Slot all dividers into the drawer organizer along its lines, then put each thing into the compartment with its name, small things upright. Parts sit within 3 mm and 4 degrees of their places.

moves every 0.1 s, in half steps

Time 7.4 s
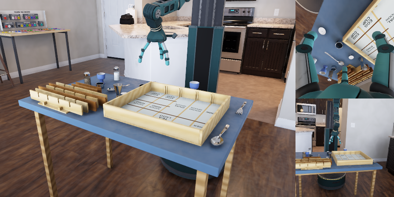C521 R513560544500600500461500408148t500416653i573542653m427542653e546479574

hold
R494502500497508505500t500506500i495497500m505497500
R485508500495520514500t500512500i490494500m510494500
R484516502494538522500t500511500i490494500m510494500
R487522504488556526500t500509500i491495500m509495500
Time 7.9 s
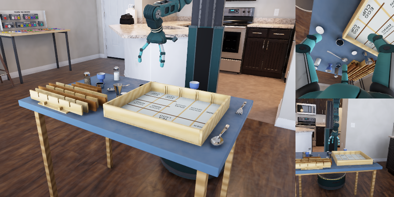C521 R510562544488599498443491418128t500428653i562536653m438536653e547481577

R496522507486570525500t500506500i491495500m509495500
R507514511485578521500t500505500i491495500m509495500
R515504517486582516500t500505500i491495500m509495500
R519494524487584514500t500507500i491495500m509495500
R522482527488584510500t500508500i490494500m510494500
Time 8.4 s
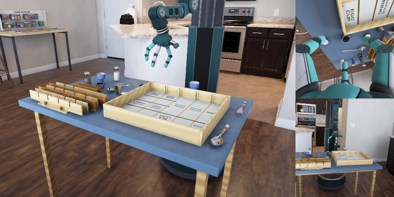C521 R512563548470595502407471478100t500438653i549528653m451528653e556493589

R525476530489582507500t500508500i490494500m510494500
R528470534489582505500t500508500i490494500m510494500
R530468535489584505500t500508500i490494500m510494500
R531464537488584503500t500508500i489494500m511494500
R533462537487584504500t500509500i489494500m511494500
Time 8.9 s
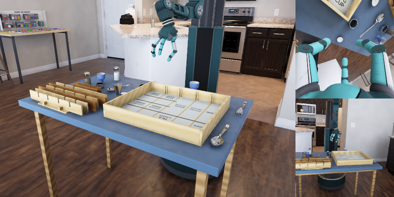C521 R520555557472595514420469551068t500451653i533519653m467519653e567500602

R533462539486584502500t500512500i489493500m511493500
R533462539485584500500t500512500i489493500m511493500
R533460539485584500500t500513499i488493499m512493499
R535460538485582500500t500513499i489494499m511494499
R535458538483582498500t500513500i495497500m505497500
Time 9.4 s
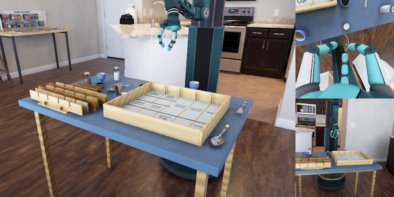C521 R529544567485597517479480596029t500471652i517510652m483510652e580504615

R533458539482582497500t500512500i497498500m503498500
R537458536480578495500t500508500i499500500m501500500
R538460527479570493500t500507497i487493494m513493494
R537464515479554491500t500502500i499499500m501499500
R530472504481538491500t500504499i495497498m505497498
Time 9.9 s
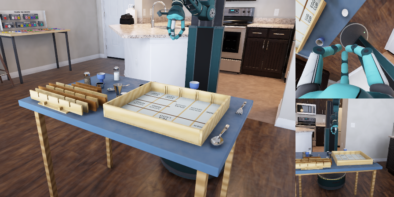C521 R539533574498600503538498593012t500482651i510506651m490506651e592504625

R520484499488520493500t500513495i487493492m513493492
R508494498t500499500i503502501m497502501
Rt500497503i507504504m493504504
hold
hold
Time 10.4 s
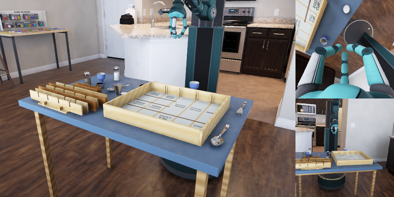C521 R541532573500600500543500590015t500483653i513508652m487508652e594503627

Ri502501500m498501500 B500500497
B501500491
B502500481
R500500500500502500500t500500499 B502500470
B503500461
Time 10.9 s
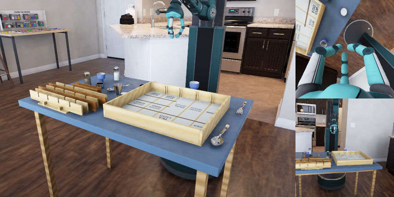C521 R536532576500600500549500587017t500484653i515508652m485508652e593503627

B504500453
B505500445
R498500501 B505500438
B505500432
B506500427
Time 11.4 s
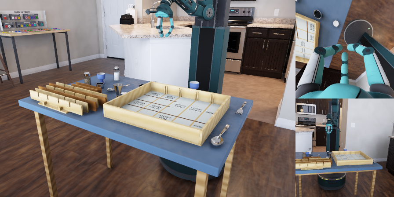C521 R523532588500600500567500574017t500483652i515508652m485508652e589503625

B507500422
B507499419
B507499417
B507499417
B507499417
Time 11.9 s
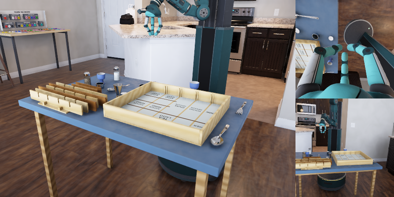C521 R509532608500600500586500551017t500483652i515508652m485508652e584503624

B506499418
B506499421
B506499425
B506499431
B506500436
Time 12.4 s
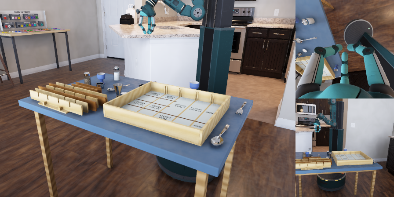C521 R502532630500600500597500525017t500483652i515508652m485508652e578503624

B505500443
B504500451
B503500459
B503500468
B502500477
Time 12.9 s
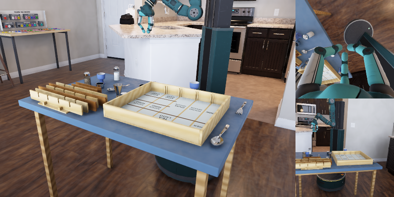C521 R501532643500600500600500509017t500483652i515508652m485508652e575503625

R499500498 B501500487
B501500497
B505500508
B513500520
R498500499 B521500533
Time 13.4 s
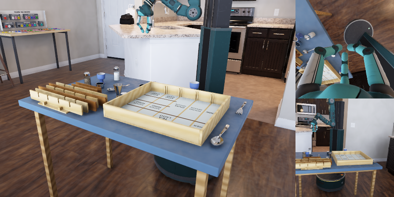C521 R498532641500600500599501511017t500483652i515508652m485508652e572503625

B528501544
R493502496 B535502555
B541502562
B545503568
R499500498500498500500 B548503574
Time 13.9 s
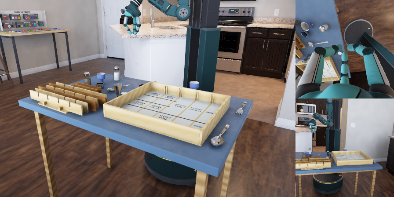C521 R478532617500600500594500533017t500483652i515508652m485508652e555503619

R499500498 B551504578
B553504579
B553504580
B552504578
B550504575
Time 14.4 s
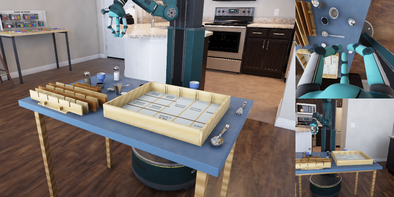C521 R459532579500600500580500560017t500483652i515508652m485508652e533503603

B547503569
B542503562
B536502555
B530502545
B524501534
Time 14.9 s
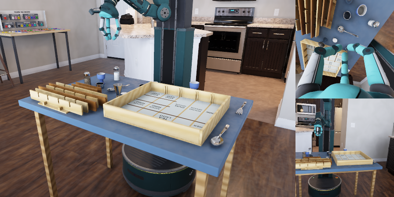C521 R454532549500600500566500575017t500483652i515508652m485508652e520503588

B516501523
B508501512
R502498506500502500500
hold
hold
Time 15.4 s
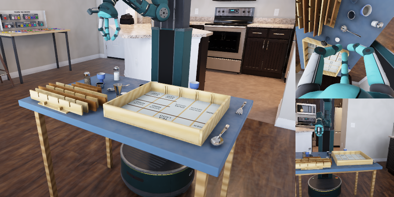C521 R453532546500600500565500576017t500483652i515508652m485508652e518503584

hold
hold
hold
hold
hold
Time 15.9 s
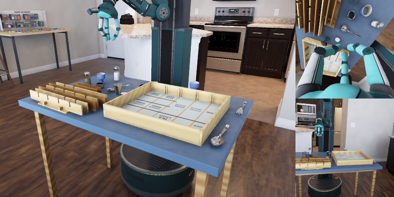C521 R453532545500600500564500576017t500483652i515508652m485508652e518503584

B500500500
R500504500
R500514500e500514500
R500526500e500528500
R500538500e500540500
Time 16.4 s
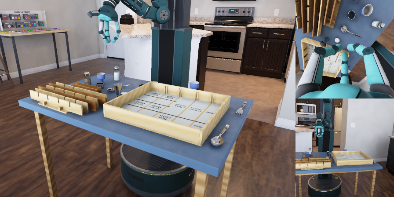C521 R453536545500600500564500576017t500483652i515508652m485508652e518506584

R500548500e502542501
R500552500e504544501
R500550500e502542501
R500544500e500542500
R500542500e500542500
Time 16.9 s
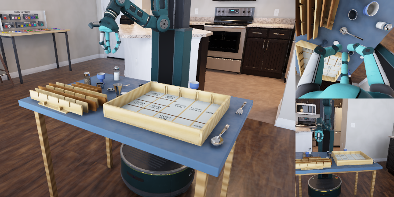C521 R453549545501600500564500576017t500483652i515508652m485508652e519517585

R500540500e500542500
R500542500e500542500
R500540500e500542500
R500540500e498542499
R499542498e500542500
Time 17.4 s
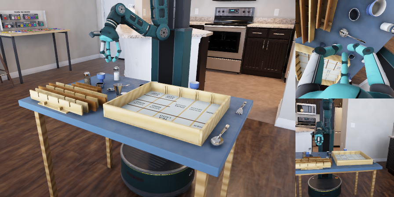C521 R453560545500600500564500576017t500483652i515508652m485508652e519529585

R499540498e500542500
R500540500e500542500
R500536500e498542499
R500528500e493542498
R500514500e495526497
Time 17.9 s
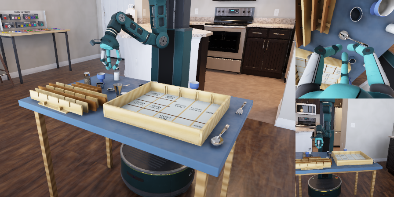C521 R453569545500600500564500576017t500483652i515508652m485508652e518540584

hold
hold
hold
hold
R498500499
R485496492
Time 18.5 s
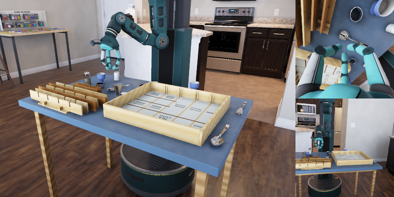C521 R453569545500600500565500576017t500483652i515508652m485508652e518541584

R470494483500498500500
R443506468500494500500
R421522453500492500500
R404532444500490500500
R399536443500490500500
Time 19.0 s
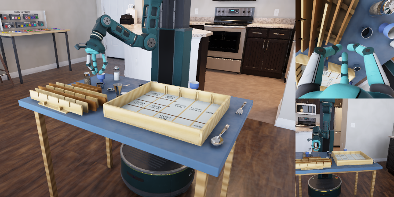C521 R434574534501600500559499580017t500483652i515508652m485508652e502541576

R404536446499492502500
R413534449499492502500
R438532463
R463530479
R485522492499498502500
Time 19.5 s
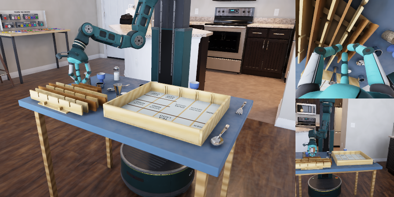C521 R417582524501600500556499583017t500483652i515508652m485508652e485537568

hold
hold
hold
R501512496
R502522491
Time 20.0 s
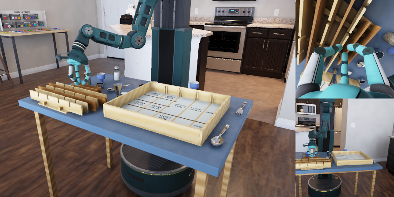C521 R417584524500600500555500583017t500483652i515508652m485508652e485537568

R502528493
R501528498
R500526500500500500500
R500522500
hold
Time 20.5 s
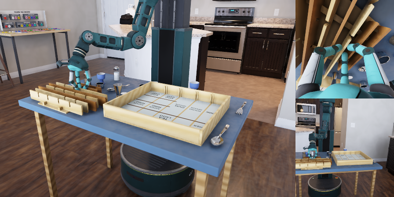C521 R418591523500600500555500583017t500483652i515508652m485508652e486538568

R500504500
hold
hold
Rt500502500i498499500m502499500
Rt500504500i496498500m504498500
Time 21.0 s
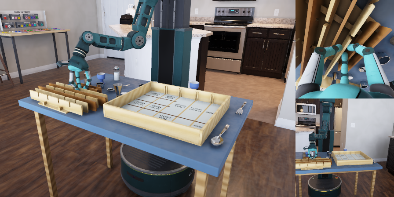C521 R418591523500600500555500583015t500484652i514508652m486508652e486538568

Rt500504500
Rt500504500i496498500m504498500
Rt500499500i496498500m504497500
Ri500500499m505497500
Ri501500500m505497500
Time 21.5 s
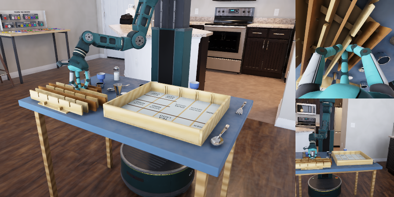C521 R418591523500600500555500583009t500484653i510506652m491505653e486538568

Rm506497500
Rt500507497i492495496m509495495
Rt500520490i477486484m523487482
Rt500530480i466481470m533481467
Rt500532477i467481467m534480463
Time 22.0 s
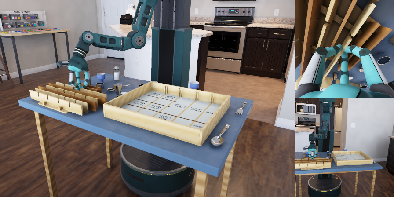C521 R418591523500600500555500583000t500487652i506503650m495503652e486538568

R500496500t500532478m534480464
R500480500i468481469
R500460500
R501442498
R506434492502498499500
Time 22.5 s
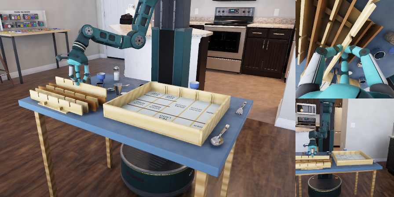C521 R418582523500600500555500583000t500487652i505503649m495503652e485537568

R526448472503488497500
R548468449505476496500
R571484427505466496500
R586490414505460496500
R596494411505456496500
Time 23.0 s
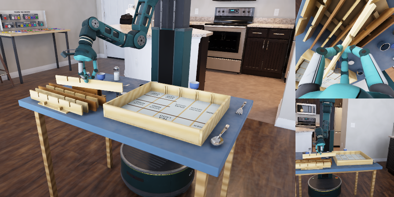C521 R434575506501600505531495595000t500487652i505503649m495503652e486537562

R598496413506456498500
R602498418504456499500
R605500423502456499500
R609500429499458498500
R612500434498460499500
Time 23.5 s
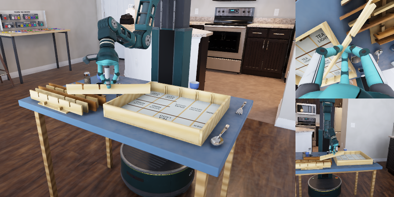C521 R462575486499600508491492599000t500487652i505503649m495503652e492536554

R614498440498460499500
R618498445498460499500
R619498451496460499500
R620498454496460499500
R624496460496462499500
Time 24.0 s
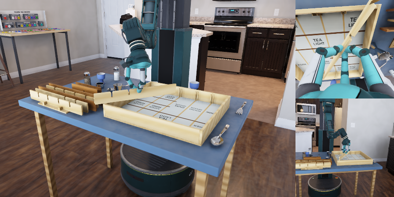C521 R494574472496600505456494589000t500487652i505503649m495503652e500535547

R625492464495462497500
R627492471495462495500
R626492476495464495500
R627490478495466495500
R625488480495466495500
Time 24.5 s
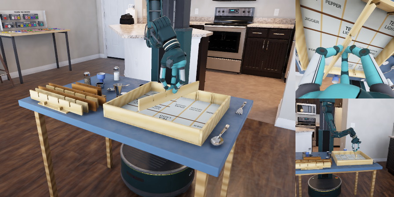C521 R528572464498600499428499570000t500487652i505503649m495503652e510532541

R622488483495468497500
R612492486495472497500
R587500491497478497500
R557512497497486497500
R527518499
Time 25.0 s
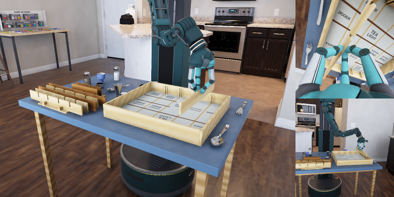C521 R551573462500600496416502554000t500487652i505503649m495503652e520529536

R508518500499498498500
R500512500
hold
hold
hold
R498500501501500502500
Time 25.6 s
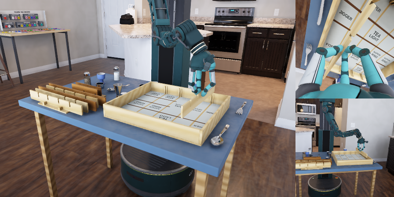C521 R551575462500600496416502554000t500487652i505503649m495503652e520529536

R496502501503498503500
R498510501
R500516500
R501518502
R501516502
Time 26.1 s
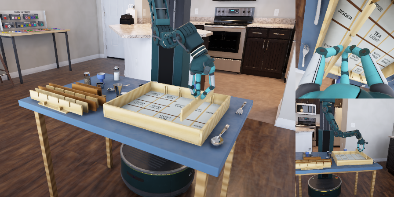C521 R551578462499600498415500553000t500487652i505503649m495503652e520529536

R501518502504500499500
R500526500505500496500
R499540498
R498552499
R498546501
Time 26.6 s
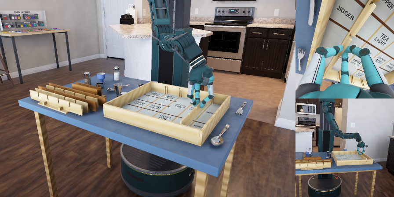C521 R551588462500600500415500553000t500487652i505503649m495503652e520528535

R500532500500500500500
R500516500
hold
hold
Rt500517491i482489487m520488485
Rt500499500i499500500m501500500
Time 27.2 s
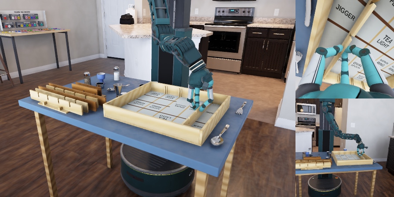C521 R551591462500600500415500553000t500487652i505503650m495503652e520528535

Ri501500500m499500500
Rt500499500i501501500m499501500
R500504500t500499499i501501499m499501499
Rt500498499i502501499m499501499
Rt500495500i506503501m491505500
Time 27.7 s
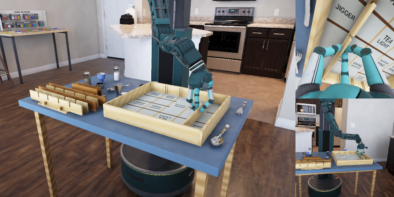C521 R551592462500600500415500553007t500483652i508505650m492504652e520528535

Rt500494500i507504502m489507500
Rt500497500i506504502m491505500
Rt500501500m497502500
R500486500t500503501i502501501m500500501
R500464500i502501501
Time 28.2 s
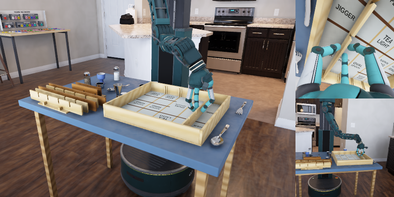C521 R551590462500600500415500553022t500480652i515509652m483510652e520528535

R484454496502504499500
R459458488504514499500
R426470481506524498500
R397480474506532500500
R379488473506536500500
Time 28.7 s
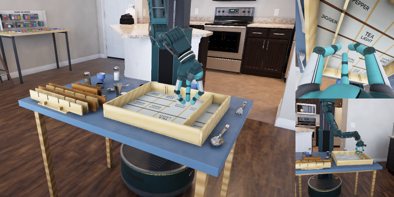C521 R537581458501600503424499566022t500481653i517510652m483510653e514528533

R371492477506538500500
R369496484504538501500
R370498488503538503500
R370500494503536503500
R371500500503536503500
